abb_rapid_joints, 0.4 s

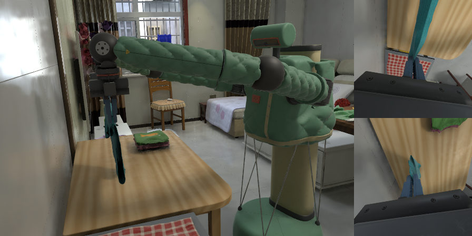R joints 104 26 -87 68 98 -102 -32, 951 -141 297, 0 0 -100, -97 26 0, 5. L joints 105 19 -92 46 98 -101 -78, 1041 194 298, 0 0 -100, -97 26 0, 4. Torso joints 488. Camera 1297 999 493, -50 -83 -24, -85 53 -5
T_ROB_R: MoveAbsJ [104.1,26.0,-87.4,68.1,98.2,-102.4,-31.8], vmax, fine, tool0;
T_ROB_R: g_MoveTo 4.7;
T_ROB_L: MoveAbsJ [105.1,19.3,-92.4,46.1,98.1,-101.1,-77.9], vmax, fine, tool0;
T_ROB_L: g_MoveTo 3.9;
Set_torso [487.8];

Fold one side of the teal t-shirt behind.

T_ROB_R: MoveAbsJ [105.8,23.0,-86.4,61.1,97.7,-105.1,-35.5], vmax, fine, tool0;
T_ROB_R: g_MoveTo 6.0;
T_ROB_L: MoveAbsJ [106.6,13.7,-91.7,34.6,96.9,-103.8,-83.8], vmax, fine, tool0;
T_ROB_L: g_MoveTo 2.0;
